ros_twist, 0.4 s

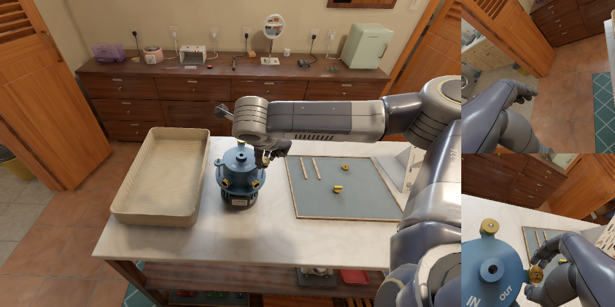R 486 -188 205, 0 0 -100, 62 -79 0, 32, tips 15 23 125, 24 69 126, 7 70 126, -10 41 59, -22 40 54. L 378 441 308, 0 0 -100, -94 -35 0, 96, tips 15 12 123, 21 -106 124, 4 -106 125, -13 -107 122, -28 -104 102. Base. Head -12 45. Camera 100 -3 640, 70 -15 -70, -21 -98 1

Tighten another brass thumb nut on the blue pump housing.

right_twist: {linear: {x: 0.001, y: 0.000, z: 0.000}, angular: {x: -0.01, y: 0.00, z: 0.53}}
right_gripper: {position: 0.032}
right_thumb: {thumb_x: -0.001, thumb_y: 0.003, thumb_z: 0.000}
right_index: {index_x: -0.002, index_y: 0.001, index_z: 0.000}
right_middle: {middle_x: 0.000, middle_y: 0.000, middle_z: 0.000}
right_ring: {ring_x: 0.000, ring_y: -0.003, ring_z: 0.013}
right_little: {little_x: -0.001, little_y: 0.000, little_z: 0.006}
left_twist: {linear: {x: 0.000, y: 0.000, z: 0.000}, angular: {x: 0.00, y: 0.00, z: 0.00}}
left_gripper: {position: 0.096}
left_thumb: {thumb_x: 0.000, thumb_y: 0.000, thumb_z: 0.000}
left_index: {index_x: 0.000, index_y: 0.000, index_z: 0.000}
left_middle: {middle_x: 0.000, middle_y: 0.000, middle_z: 0.000}
left_ring: {ring_x: 0.000, ring_y: 0.000, ring_z: 0.000}
left_little: {little_x: 0.000, little_y: 0.000, little_z: 0.000}
cmd_vel: {linear: {x: 0.000, y: 0.000}, angular: {z: 0.000}}
head: {pan: 0.00, tilt: 0.00}
